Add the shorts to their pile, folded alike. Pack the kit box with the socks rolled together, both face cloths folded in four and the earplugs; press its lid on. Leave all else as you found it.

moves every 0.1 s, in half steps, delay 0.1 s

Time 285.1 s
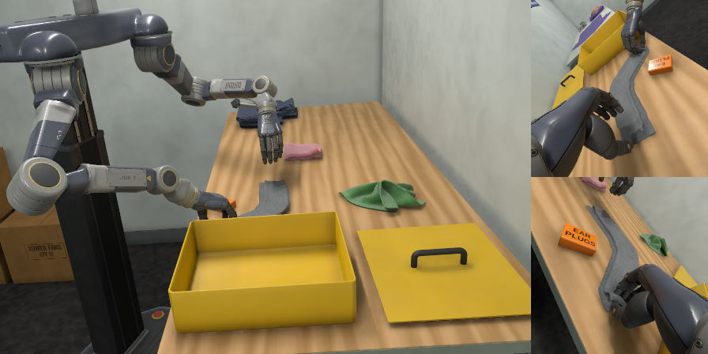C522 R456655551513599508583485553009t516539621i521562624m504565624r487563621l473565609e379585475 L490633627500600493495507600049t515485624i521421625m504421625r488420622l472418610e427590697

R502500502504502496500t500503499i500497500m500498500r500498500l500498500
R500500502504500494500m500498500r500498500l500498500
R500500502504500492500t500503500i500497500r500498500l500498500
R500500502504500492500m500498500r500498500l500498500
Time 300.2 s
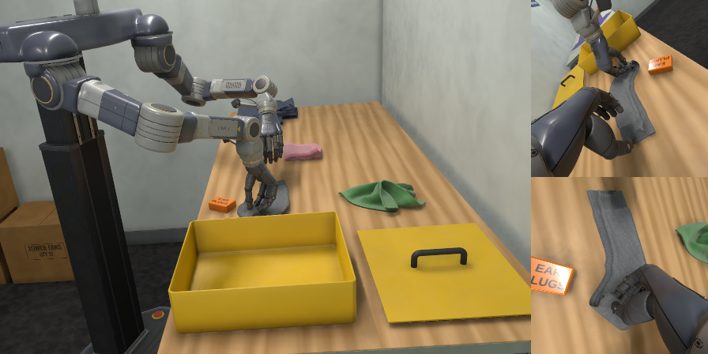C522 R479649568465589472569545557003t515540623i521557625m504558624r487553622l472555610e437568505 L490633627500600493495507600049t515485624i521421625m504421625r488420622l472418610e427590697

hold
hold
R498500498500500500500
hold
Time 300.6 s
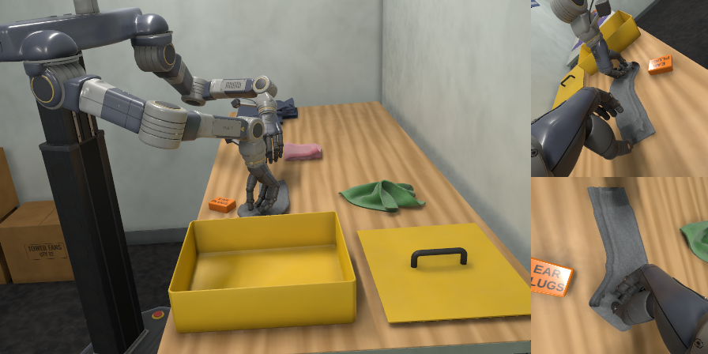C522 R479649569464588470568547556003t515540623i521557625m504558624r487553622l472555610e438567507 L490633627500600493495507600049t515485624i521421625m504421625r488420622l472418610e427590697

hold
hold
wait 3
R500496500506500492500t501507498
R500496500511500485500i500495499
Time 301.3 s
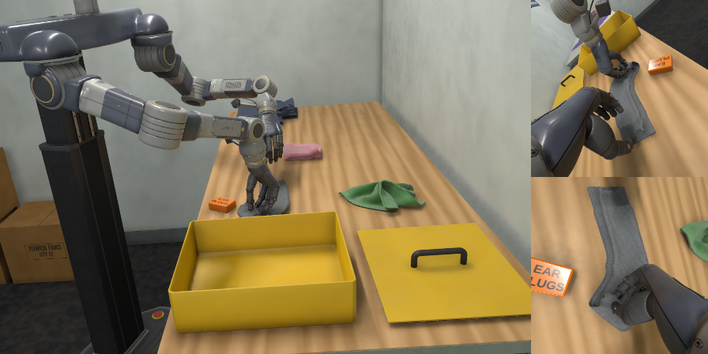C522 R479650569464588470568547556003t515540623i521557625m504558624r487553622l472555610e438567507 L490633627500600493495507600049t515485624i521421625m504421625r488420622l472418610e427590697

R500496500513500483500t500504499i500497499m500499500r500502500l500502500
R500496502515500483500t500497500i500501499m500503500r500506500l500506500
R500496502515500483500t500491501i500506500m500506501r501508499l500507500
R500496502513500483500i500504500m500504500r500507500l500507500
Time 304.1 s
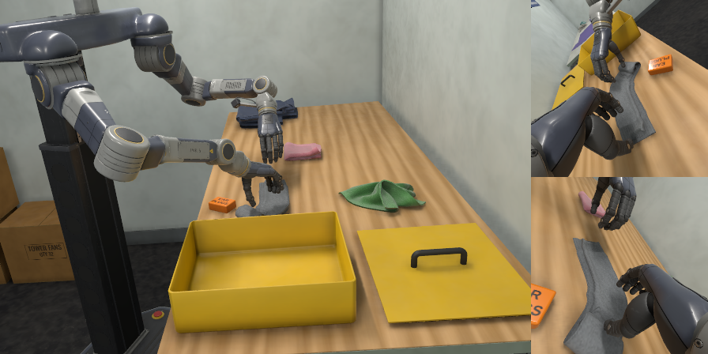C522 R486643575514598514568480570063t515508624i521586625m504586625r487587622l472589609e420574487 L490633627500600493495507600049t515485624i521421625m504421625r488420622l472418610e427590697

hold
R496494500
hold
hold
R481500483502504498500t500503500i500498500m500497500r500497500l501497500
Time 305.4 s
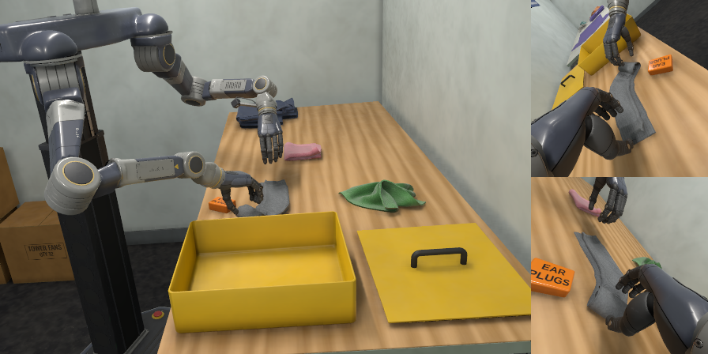C522 R473646564521596516576473559049t515516624i521579625m504580625r487578622l473579609e392590481 L490633627500600493495507600049t515485624i521421625m504421625r488420622l472418610e427590697

R494528498t500508499i500496499m500499499
R498520500t500501500i500499500m500499500r500495500l500496500
R498514500t500498500m500498500r500499500l500500499
R498508500r500501500l500501500
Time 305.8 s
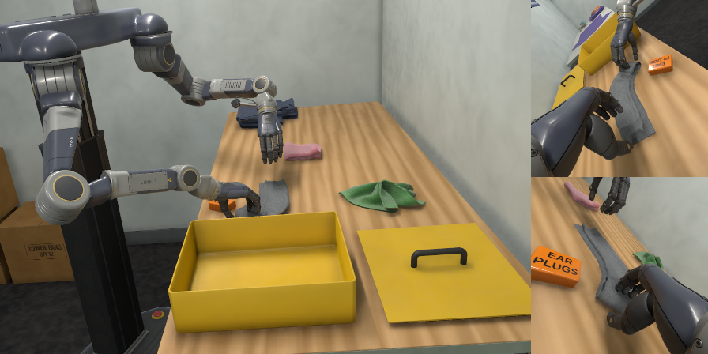C522 R471652563524596516578471556041t515521624i521575625m504578625r487576622l472578609e386596484 L490633627500600493495507600049t515485624i521421625m504421625r488420622l472418610e427590697

R498506498t500500501i500498500m500497500r500500499l500500501
R500506500502500498500t500503500m500499500r500496500l500495500
R502506500504500496500t500506500i500496500m500499500r500495500l500494500
R502506502504500496500t501509498i500495499m500498499r500495500l500496500
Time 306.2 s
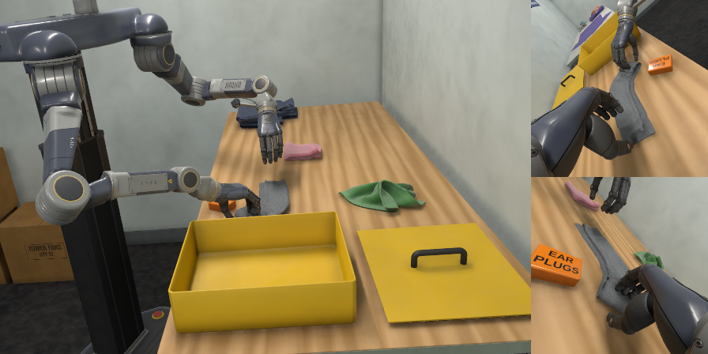C522 R471653563524596517578471556040t515520624i521575625m504575625r487574621l472576610e386596484 L490633627500600493495507600049t515485624i521421625m504421625r488420622l472418610e427590697

R502506502504500494500t500505499l500497500
R502504502506500492500t500505499i500496499m500497499r500497500
R502500502506500492500t500500501i500499500m500498500l500498500
R500500502506500492500t500503500i500497500m500498500
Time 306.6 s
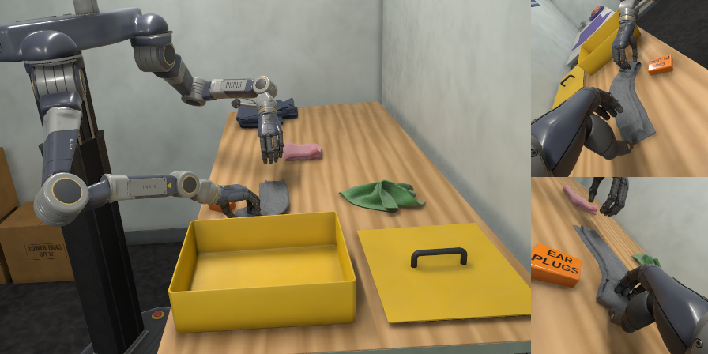C522 R472653564528594520576466555027t516529623i521570624m504573624r487569621l472571609e384598485 L490633627500600493495507600049t515485624i521421625m504421625r488420622l472418610e427590697

R500502502507500490500t500503500m500498501r500498500l500498500
R502502502507500490500t500504499i500497500m500498500r500498500l500498500
R502502500507500488500t500503500i500497500m500497500r500497500l500497500
R500502502509500485500
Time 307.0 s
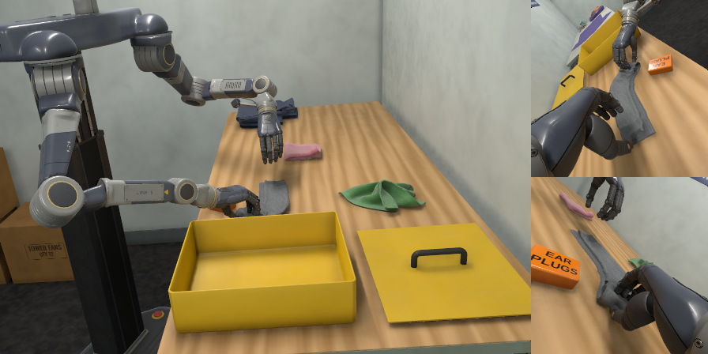C522 R473653564534591525574458553021t516533622i521567624m504570625r487567622l472569609e381599486 L490633627500600493495507600049t515485624i521421625m504421625r488420622l472418610e427590697

R500500502511500485500t500502500i500497500m500498500r500498500l500498500
Rt500502500i500497500m500497500r500498500l500498500
Rr500498500l500498500
R498500500t500503499i500497499m500498500r500497500l500497500
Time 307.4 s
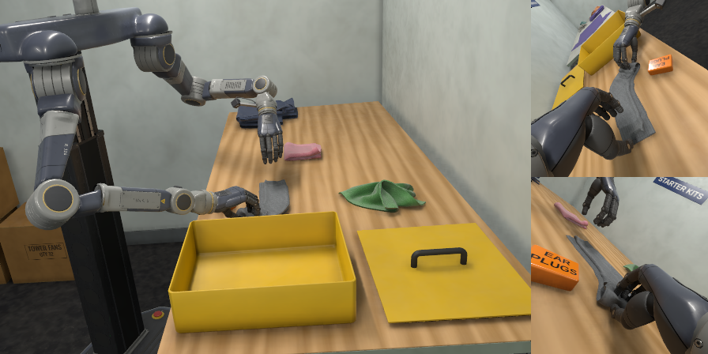C522 R474653565542585530569448550016t516535622i521564625m504567624r487564622l472566609e378601488 L490633627500600493495507600049t515485624i521421625m504421625r488420622l472418610e427590697

Rt500503499m500498500
Rr500498500
Rt500502500
Ri499498500m500499500l500499500
Rt500502500r500499500
Ri500497500m500498500
Rt500503500r500498500l500499500
Rt500503499i500497499l500498500
Rt500504499i500497499m500498499r500498500
Rr500498500
Ri500496499
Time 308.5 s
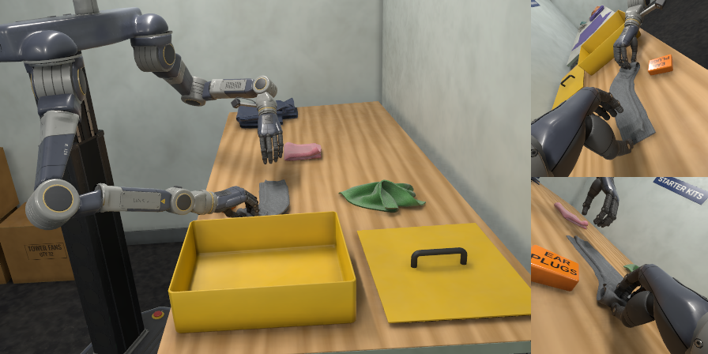C522 R474653565542585530569448550009t516538622i521561624m504563624r487559622l472561609e378601488 L490633627500600493495507600049t515485624i521421625m504421625r488420622l472418610e427590697

hold
Rm500499500
hold
Rl501499500
hold
hold
hold
hold
hold
hold
hold
Rm500498500
hold
hold
Rt500504499
Rr500499500
hold
hold
Rr500498499l500499500
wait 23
R502490502496498506500
R504478504491494513500
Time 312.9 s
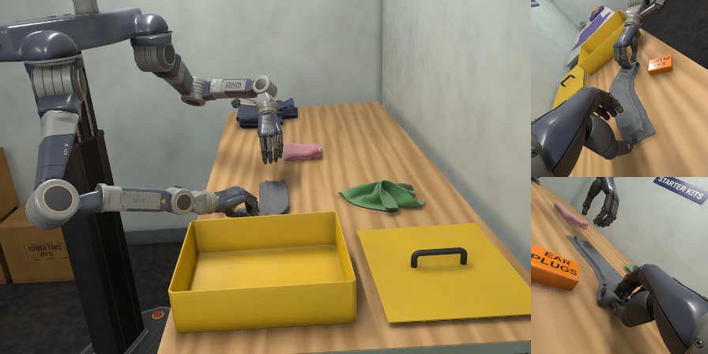C522 R474653565542586530570449550008t515538623i521561624m504562625r487558622l473559609e378601488 L490633627500600493495507600049t515485624i521421625m504421625r488420622l472418610e427590697

R506474506487490515500
R509474510487488517500
R509478512485488519500t500505499
R509482512483488519500
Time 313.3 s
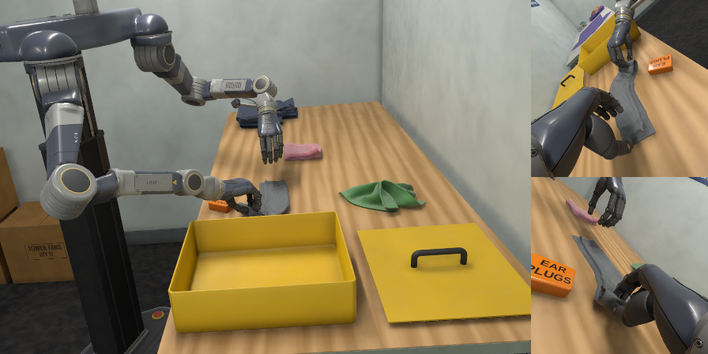C522 R475649566528593524571463560008t515538623i521560624m504561625r487557621l473559609e391592482 L490633627500600493495507600049t515485624i521421625m504421625r488420622l472418610e427590697

R509484514483488517500i500496500
R511484515483488517500m500498499
R513488517481488519500r500499500l500499500
R513490517479488519500t500506498i499495498r500498500e607390542
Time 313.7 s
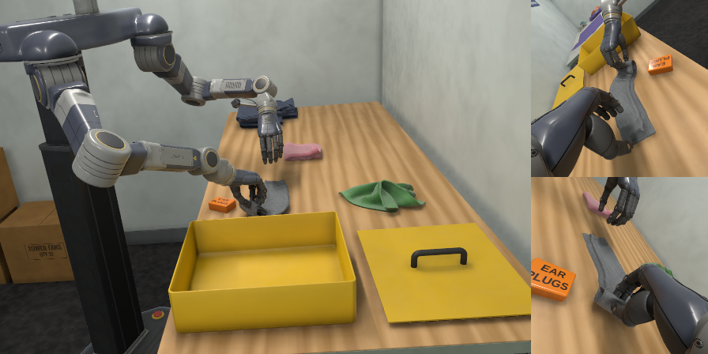C522 R477646569513598513569482570007t515538623i521560625m504561624r487557621l473559609e412575481 L490633627500600493495507600049t515485624i521421625m504421625r488420622l472418610e427590697

R513492517479488519500m500498500e598392558
R513492517479488519500l500499500e580410567
R513496519479488517500i500496499e562440569
R513498519479488515500e546472561
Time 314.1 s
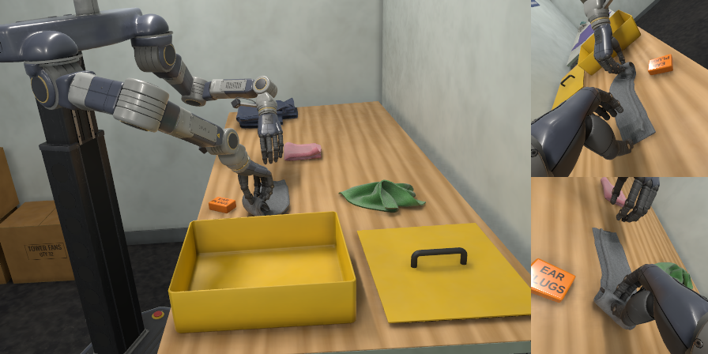C522 R480644572498600497563504578006t515538623i520559625m504560625r487555621l473557609e433553493 L490633627500600493495507600049t515485624i521421625m504421625r488420622l472418610e427590697

R511500517479488515500e533494552
R511502517479488515500e529506552
R509504518481488515500e527508555
R509506518481488515500m500498500e525512557
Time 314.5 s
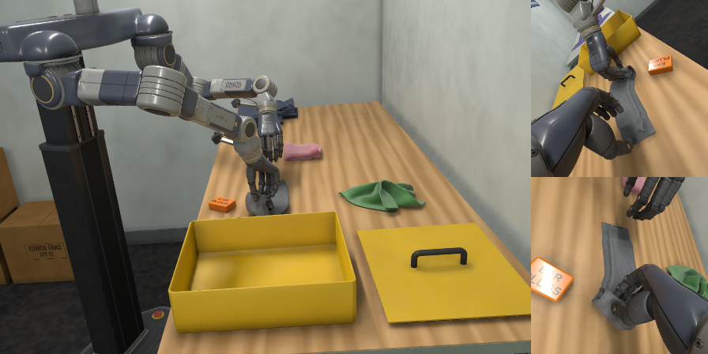C522 R483645576488597480554524581006t515538623i521559625m504560625r487555621l473557609e441549505 L490633627500600493495507600049t515485624i521421625m504421625r488420622l472418610e427590697

R509506516481488513500
R507508514481490511500
R507510512480490509500i500495499
R505514512484490509500
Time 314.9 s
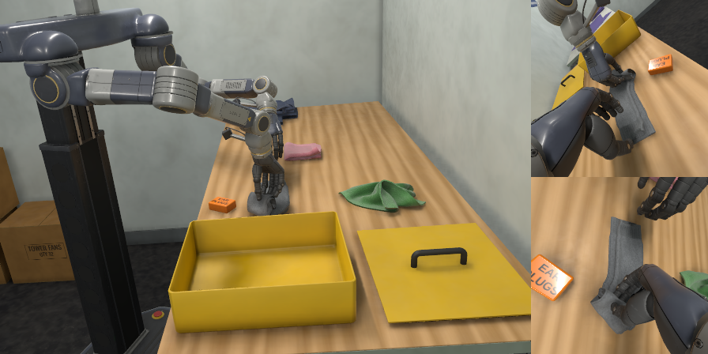C522 R485646579481591464544541580006t515538623i521559625m504559625r487555621l473557609e446551518 L490633627500600493495507600049t515485624i521421625m504421625r488420622l472418610e427590697

R502510506490494505500t501507498m500498499
Rr500499500l500499500
R498498498
hold
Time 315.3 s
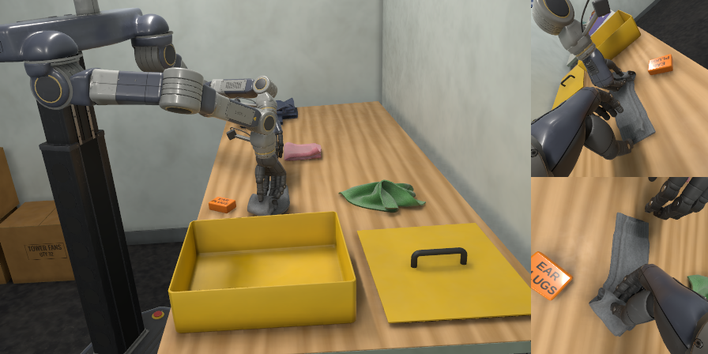C522 R486648580479588458539547579006t516538623i521558625m504559625r487555621l473557609e447554525 L490633627500600493495507600049t515485624i521421625m504421625r488420622l472418610e427590697

hold
hold
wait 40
R498498500508500496500
R498496502518500491500
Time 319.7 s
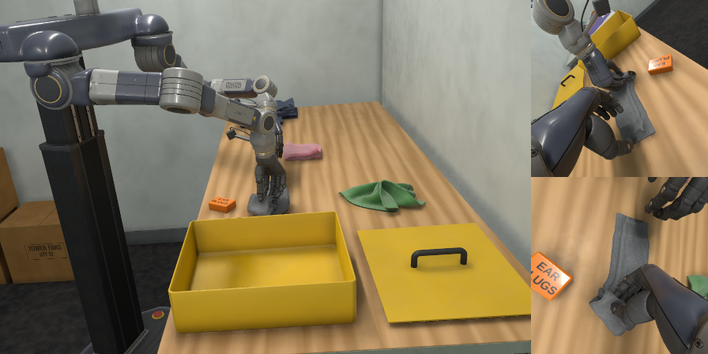C522 R486648580480589458539546579006t516538624i521559625m504559625r487555621l473556609e447554525 L490633627500600493495507600049t515485624i521421625m504421625r488420622l472418610e427590697

R500494500520502491500t500504499i500497499m500499500r500501500l500502500
R500494500520500491500t499497500i500501500m500502500r500506500l500506500e488502463
R498496502519500489500t499492501i500505500m500505500r500509500l499509500
R498496502519500489500i500504500m500504500l500507500
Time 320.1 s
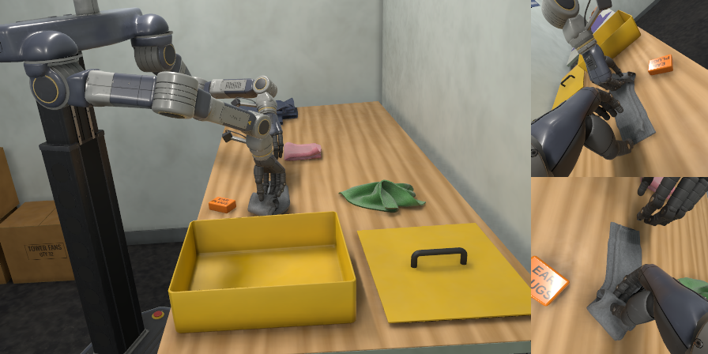C522 R487647581486595472542531585009t515536624i521560625m504560625r487558621l473560609e445554517 L490633627500600493495507600049t515485624i521421625m504421625r488420622l472418610e427590697

R498496502520500491500t500491500i500507500m500506500r500508500l500508500
R500496502520500491500t500496500i500504500m500503500r500504500l500504500
R500496502519500489500t500494500i500506500m500506500r500507500l500507500
R498496500519500489500t500497500i500503500m500503500r500504500l500504500
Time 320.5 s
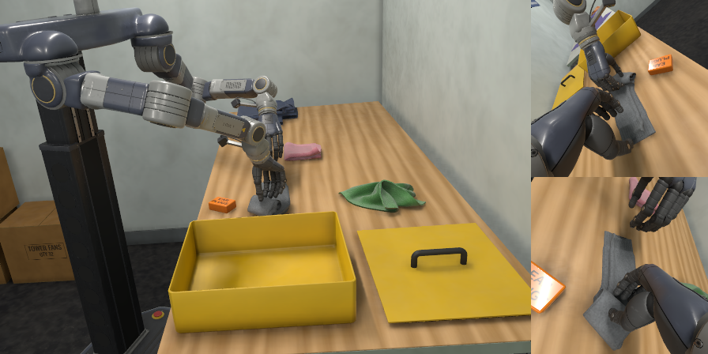C522 R487647583493599486544515588024t515527624i521566625m504566625r487567621l472568609e442557509 L490633627500600493495507600049t515485624i521421625m504421625r488420622l472418610e427590697

R500496502518500491500t500493500i500507500m500507500r500507500l500507500
R500498506514500493500t500496500i500503500m500503500r500503500l500503500e487520485
R500498506512500495500t500492500i500507500m500507500r500507500l500507500
R500498506512500495500t500496500i500503500m500503500r501503500l500503500
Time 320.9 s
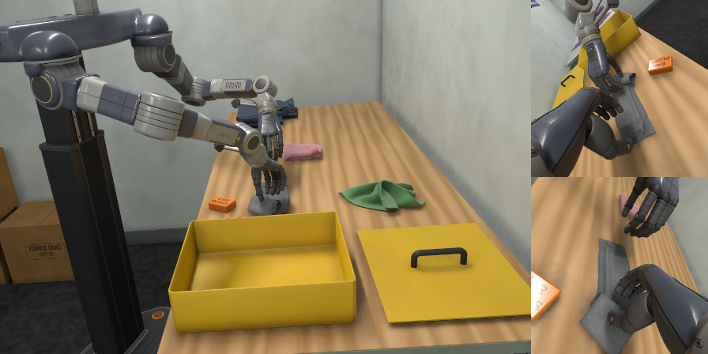C522 R488646584500600499545501589036t515521624i521572625m504573625r487573622l472575609e438562503 L490633627500600493495507600049t515485624i521421625m504421625r488420622l472418610e427590697

R502498506514500493500t500492500i500507500m500507500r501507500l500507500
R500498506514500493500t500497500i500503500m500503500r500503500l500503500
R500496504512500493500t500493500i500508500m500508500r500507500l501507500
R500496506512500493500l501504500
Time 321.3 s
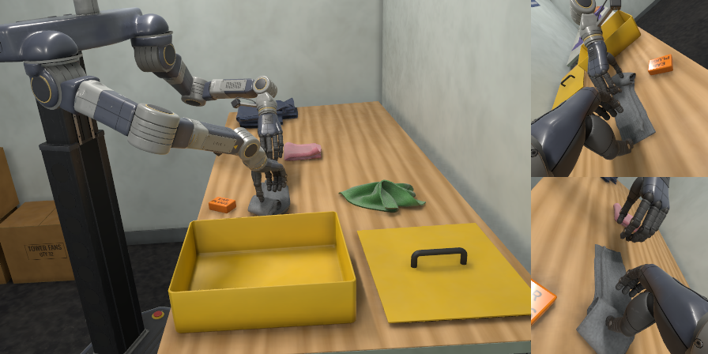C522 R489646586504600508545491589049t515514624i521579625m504579625r488580622l472582609e435567500 L490633627500600493495507600049t515485624i521421625m504421625r488420622l472418610e427590697

R500500506510500495500r500504500l500504500
R500504504506500498500
R500506506504500498500
R500504504504500498500
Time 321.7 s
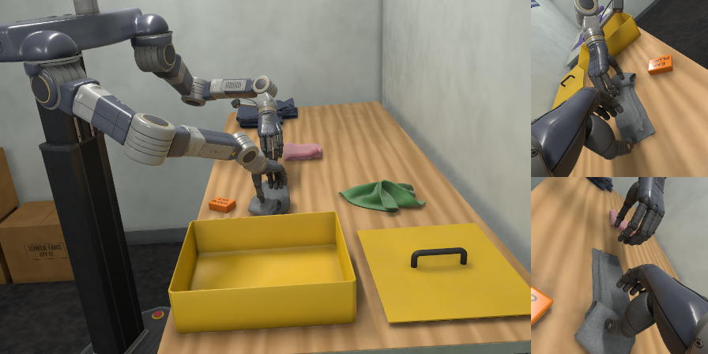C522 R490647587507599514544484588059t515510624i521584625m504584625r488584622l472587610e432572499 L490633627500600493495507600049t515485624i521421625m504421625r488420622l472418610e427590697

R496490498502498498500e498498496
R491476490500496500500e497486488
R489468487500494500500e495486484
R489468487500494500500e493488482
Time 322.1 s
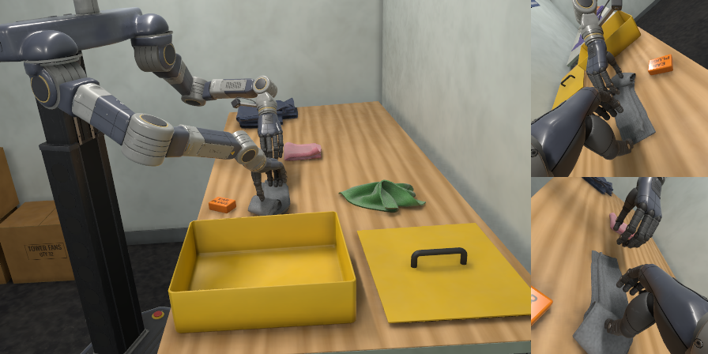C522 R489644587507599516542483589059t515510624i521584625m504585625r488585622l472587610e431572498 L490633627500600493495507600049t515485624i521421625m504421625r488420622l472418610e427590697

R489468487500494500500e493488484
R489470489500494500500e493488486
R494480492e496494492
R496494498500498500500e498500498
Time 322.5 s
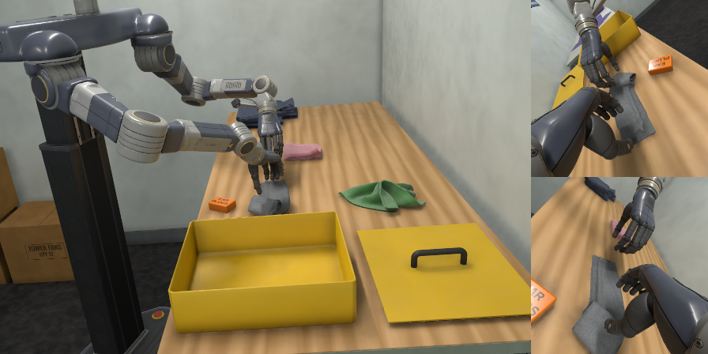C522 R487637584507598516538483591059t515510624i521584625m504585625r488585622l472587610e430569494 L490633627500600493495507600049t515485624i521421625m504421625r488420622l472418610e427590697

Re500502500
hold
hold
R496498496
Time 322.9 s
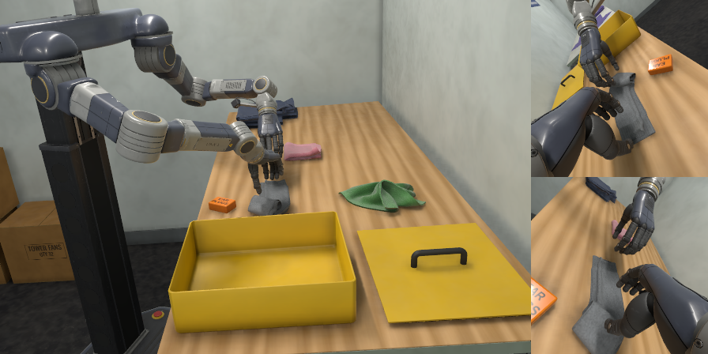C522 R487637584507599516538483591059t515510624i521584625m504585625r488585622l472587610e430569494 L490633627500600493495507600049t515485624i521421625m504421625r488420622l472418610e427590697

R496498494 B500500502
R496498494500502500500 B500500504
R496498492 B501500506
R495500490500504500500 B501499507
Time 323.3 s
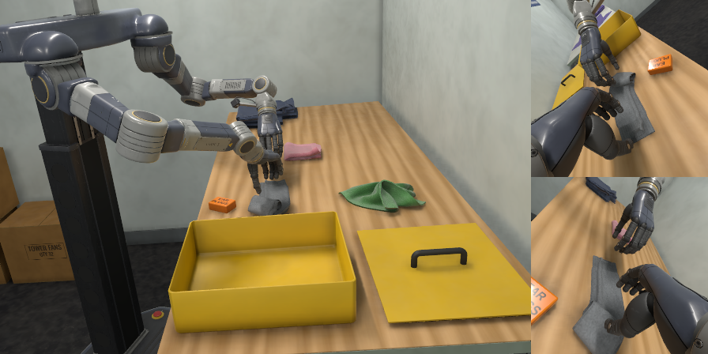C522 R487637584507599516538483591059t515510624i521584625m504585625r488585622l472587610e430569494 L490633628500600493495507600049t515485624i521421625m504421625r488420622l472418610e427590697

R495500488 B501499509
R495498484500504500500 B501499510
R493498482500506500500 B501499512
R493498480500506500500 B501499513
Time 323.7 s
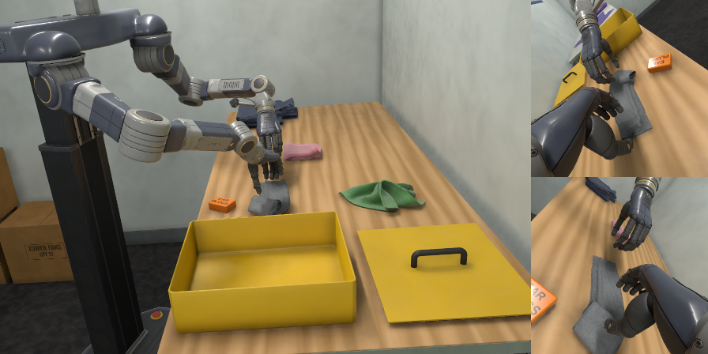C522 R487637584507599516538483591059t515510624i521584625m504585625r488585622l472587610e431568493 L490633631500600493492507599049t515485624i521421625m504421625r488420622l472418610e424590698

R493498478500506500500 B502499515
R493498476500506500500e489492485 B502499516
R493500476500506500500e489490485 B502499517
R491500475500506498500e487490483 B502499518
